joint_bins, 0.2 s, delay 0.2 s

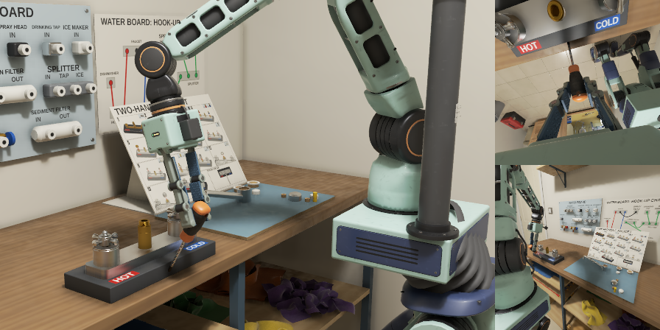R joints -57 25 -16 101 19 69 32, 290 337 140, -30 0 -95, 1 -100 0, 32. Torso joints 272. Base. Camera -403 1182 467, 55 -81 -21, -82 -57 1

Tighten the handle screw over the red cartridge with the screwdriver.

124 125 125 127 118 119 134 0 128 128 128 128
